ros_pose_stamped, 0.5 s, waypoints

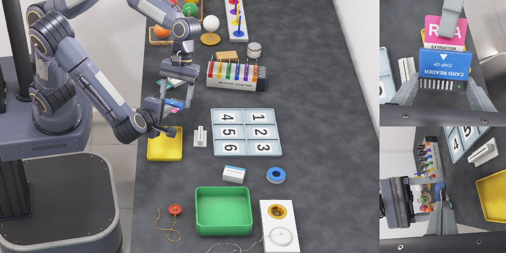R 386 -346 149, 58 71 -41, -22 -35 -91, 0. L 423 -281 122, -21 -36 -91, -87 50 0, 70. Camera 136 -1720 1380, 17 71 -68, 98 -21 2
right_pose: {position: {x: 0.3860, y: -0.3465, z: 0.1493}, orientation: {x: -0.799, y: 0.260, z: -0.196, w: 0.506}}
right_gripper: {position: 0.0001}
left_pose: {position: {x: 0.4226, y: -0.2811, z: 0.1219}, orientation: {x: 0.489, y: -0.845, z: 0.108, w: 0.187}}
left_gripper: {position: 0.0697}

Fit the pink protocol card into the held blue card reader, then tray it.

right_pose: {position: {x: 0.3885, y: -0.3412, z: 0.1467}, orientation: {x: -0.799, y: 0.261, z: -0.195, w: 0.505}}
right_gripper: {position: 0.0002}
left_pose: {position: {x: 0.4214, y: -0.2827, z: 0.1233}, orientation: {x: 0.487, y: -0.845, z: 0.111, w: 0.190}}
left_gripper: {position: 0.0597}
